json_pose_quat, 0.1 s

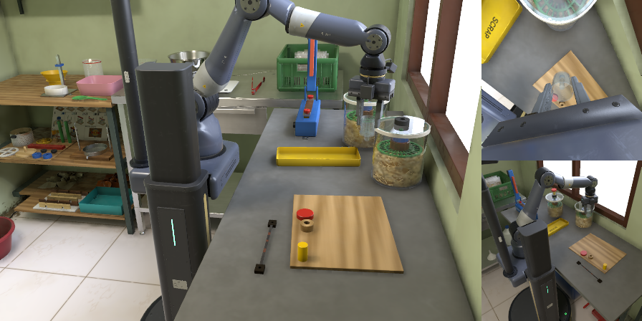R -11 -526 247, 0 1 -100, -31 -95 -1, 39. Base. Camera -1236 -492 681, 88 24 -41, 25 -97 -5
{"arm": {"position": [-0.011, -0.526, 0.247], "rotation": [0.005, -0.987, 0.159, 0.000], "gripper": 0.039}, "base": [0.000, 0.000, 0.000]}

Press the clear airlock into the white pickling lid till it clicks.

{"arm": {"position": [0.036, -0.559, 0.262], "rotation": [0.004, -0.987, 0.160, -0.002], "gripper": 0.028}, "base": [0.000, 0.000, 0.001]}
